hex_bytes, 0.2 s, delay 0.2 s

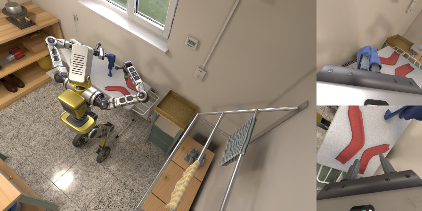R -96 1121 1098, -9 94 33, -24 -35 91, 58. L -254 1116 1332, 93 31 20, 21 -1 -98, 4. Base. Camera 2195, 14 80 58, 98 -18 0

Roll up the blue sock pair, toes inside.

80080080080080080078874A7347E98487CE7CCFFF800800800
